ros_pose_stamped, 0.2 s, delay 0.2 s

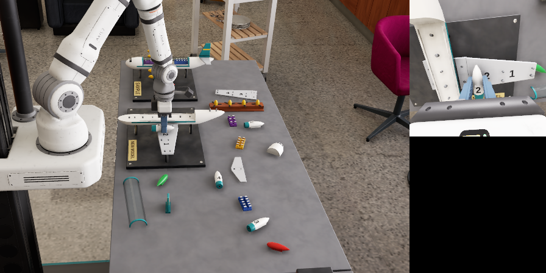R 375 228 94, -1 0 -100, -1 -100 0, 22. Base. Camera 288 -1293 1073, 13 82 -55, 99 -12 5
pose: {position: {x: 0.3751, y: 0.2284, z: 0.0939}, orientation: {x: 1.000, y: -0.006, z: -0.003, w: 0.000}}
gripper: {position: 0.0215}
base: {forward: 0.0000, left: 0.0000, turn_left: 0.000}

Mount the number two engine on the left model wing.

pose: {position: {x: 0.3750, y: 0.2283, z: 0.0857}, orientation: {x: 1.000, y: -0.006, z: -0.002, w: 0.000}}
gripper: {position: 0.0000}
